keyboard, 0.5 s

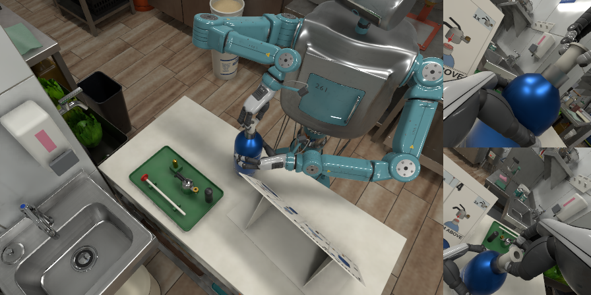R 109 756 596, -5 100 -4, -83 -7 -56, 18, tips 14 29 124, 24 62 125, 6 62 125. L 111 891 591, -68 16 71, 72 0 69, 96, tips 15 9 124, 21 -103 125, 3 -100 126. Camera 1030, 1 83 55, 100 -2 0

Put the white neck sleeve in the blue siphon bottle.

R> f18 s1 thumb -1 -12 3 index 1 7 2 middle 0 6 3 L> x15
